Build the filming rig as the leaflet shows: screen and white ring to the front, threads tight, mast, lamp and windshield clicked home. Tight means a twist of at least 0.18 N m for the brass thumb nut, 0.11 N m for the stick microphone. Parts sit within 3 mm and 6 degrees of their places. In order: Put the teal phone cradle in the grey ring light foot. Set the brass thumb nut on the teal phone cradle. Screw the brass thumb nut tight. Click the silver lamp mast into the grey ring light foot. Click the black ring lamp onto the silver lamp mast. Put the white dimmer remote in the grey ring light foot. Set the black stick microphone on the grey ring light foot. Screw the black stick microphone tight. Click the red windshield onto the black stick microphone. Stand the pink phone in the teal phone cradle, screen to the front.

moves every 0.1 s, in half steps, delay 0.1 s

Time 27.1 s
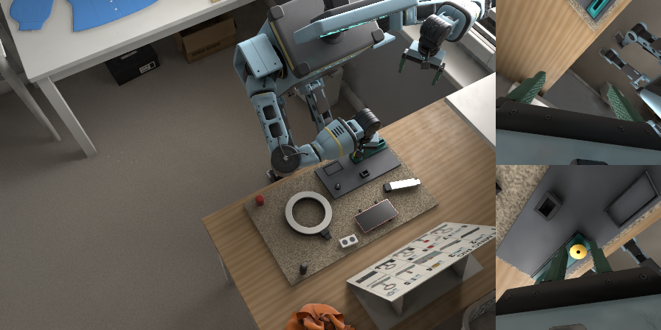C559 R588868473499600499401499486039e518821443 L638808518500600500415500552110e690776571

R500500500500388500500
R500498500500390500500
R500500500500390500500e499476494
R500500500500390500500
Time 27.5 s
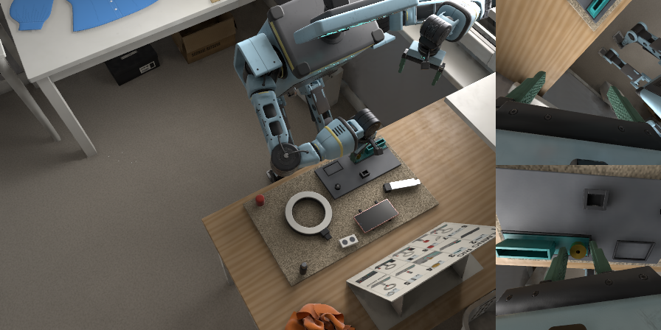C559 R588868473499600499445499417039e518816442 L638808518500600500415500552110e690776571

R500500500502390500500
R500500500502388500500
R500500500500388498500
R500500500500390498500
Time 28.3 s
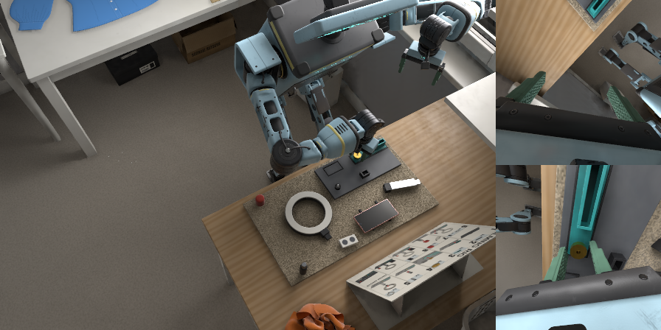C559 R588868472499600500589501455039e519808440 L638808518500600500415500552110e690775571

R500500500500388500500
R502498500500390500500
R500500500500390500500
R500500500500390500500
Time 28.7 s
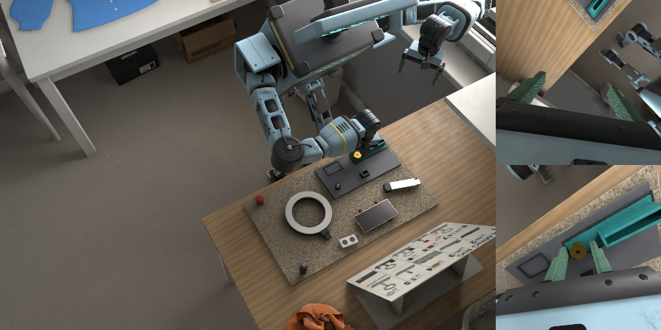C559 R588868473499600500593501537039e520806440 L638808518500600500415500552110e690775571

R500500500500390500500
R500500502500388500500
R500500502500392500461
R500500500500428500500
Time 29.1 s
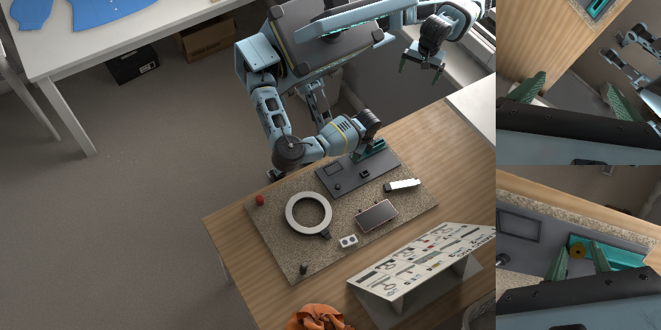C559 R588868473498600500534501594039e520804440 L638808518500600500415500552110e690775571

R500500498500472500500
hold
hold
hold
R502500500502546500500e502500500
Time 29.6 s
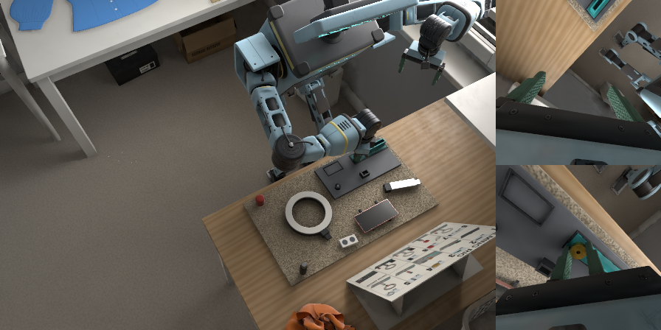C559 R588868473498600499512501599025e520803440 L638808518500600500415500552110e690775571

R502500500502594500500
R502500500500610500500
R500500500500612500500
R500500500500612500500
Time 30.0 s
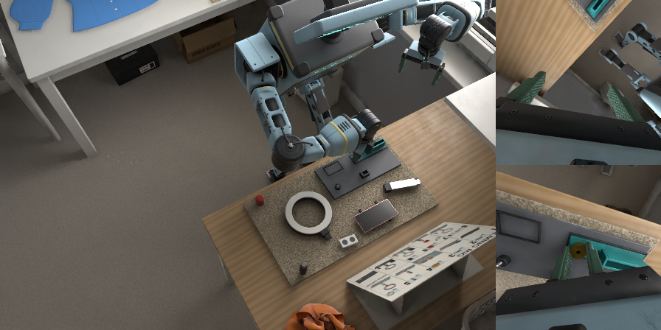C559 R588868473498600500570501571025e520805440 L638808518500600500415500552110e690776571

R500500500500612500500
R500500500500610500500e494506499
R500500500500610500500
R500500500500610500500
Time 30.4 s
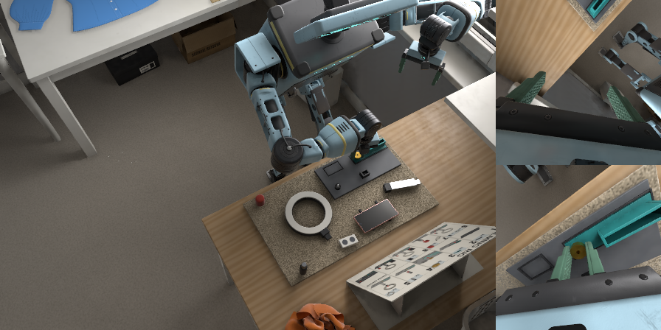C559 R588868473499600500600501494025e519808440 L638808518500600500415500552110e690776571

R500500500500612500500
R500500500500612500500
R500500500500610500500
R500500500500610500500
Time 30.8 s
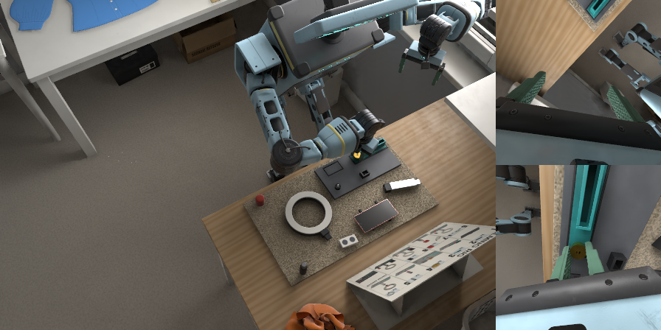C559 R588868473500600500561500421025e519812441 L638808518500600500415500552110e690776571

R500500500500610500500
R500500500500612500500e501514504
R500500500500612500500
R500500500502610500500
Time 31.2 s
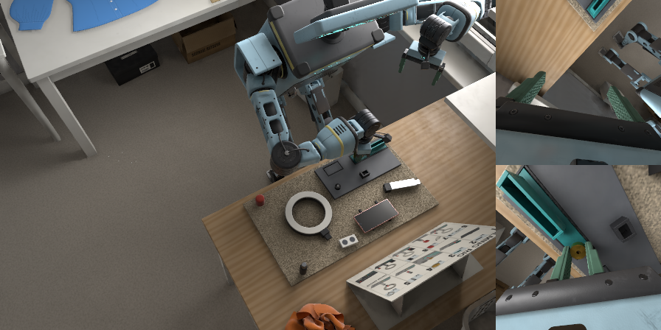C559 R588868473500600499482499402025e518815442 L638808518500600500415500552110e690775571

R500500500502610500500
R500500500500612500500
R500500500500612500500e501516504
R500500500502612500500
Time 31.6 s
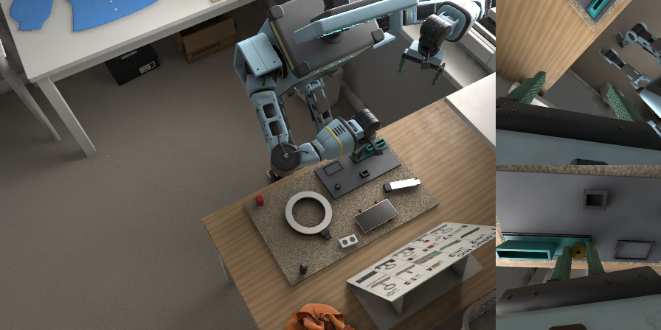C559 R588868473500600499414499449025e518820443 L638808518500600500415500552110e690776571

R500500500502610500500
R500500500500610500500
R500500500500610500500
R500500500500610500500
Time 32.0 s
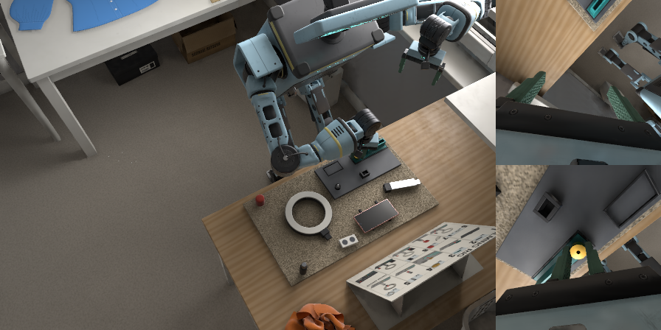C559 R588868473499600499405499530025e519825445 L638808518500600500415500552110e690776571

R500500500500604500500
R500500498500564500500
R500500498500522500500
hold
